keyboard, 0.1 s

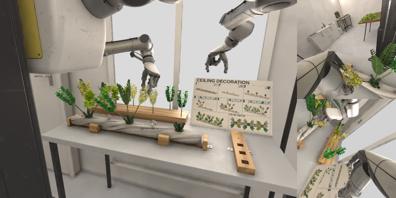R 366 112 947, 16 97 21, -77 -1 63, 51, tips 11 5 134, 16 96 135, 7 47 80, -11 43 71. L -11 206 889, -24 97 -7, -55 -8 83, 28, tips 13 -17 134, 16 -74 135, 7 -48 71, -11 -45 64. Base. Camera 397, 0 27 96, 100 0 0

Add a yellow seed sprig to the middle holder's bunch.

R> x1 L> d1 f1
